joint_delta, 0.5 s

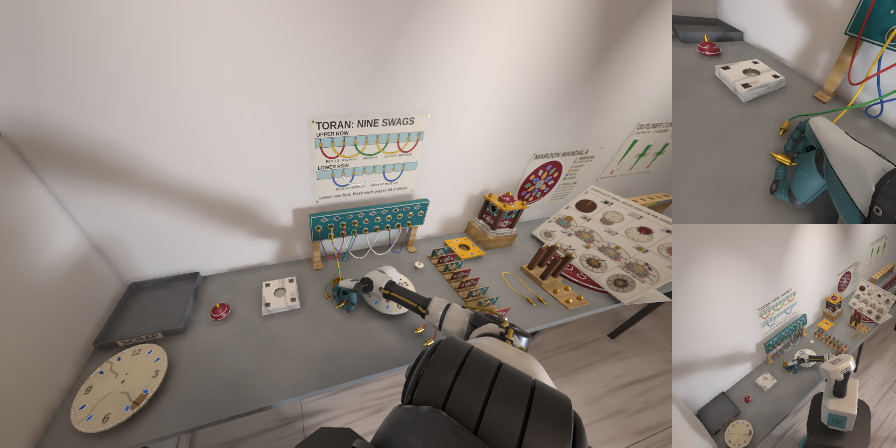R joints -13 51 92 74 -40 1, 394 -430 -2, 3 41 -91, 100 -9 0, 12, tips 18 27 107, 18 66 108, 6 43 73, -10 41 64, -21 39 57. Torso joints 417. Base. Head -45 35. Camera 55 -68 717, 58 -58 -58, -71 -71 0

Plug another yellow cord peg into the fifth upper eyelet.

R495513506505506506499t500501500i500500500m500500500r500500501l500500502 B500500500
